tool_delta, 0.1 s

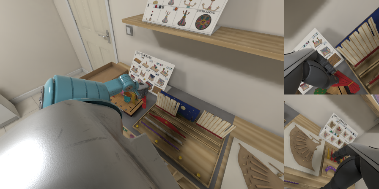R 483 413 -194, 0 100 0, 87 0 50, 96, tips 15 -12 123, 21 106 124, 4 106 125. L 11 540 519, 7 100 7, -62 10 -78, 0, tips 15 -41 124, 21 -55 125, 4 -55 125. Base. Head 60 45. Camera 1487, 0 71 70, 100 0 0

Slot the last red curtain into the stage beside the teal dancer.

R500500500500500500500 L450512499500500499500t502482493i499512495m500507497 B500500500
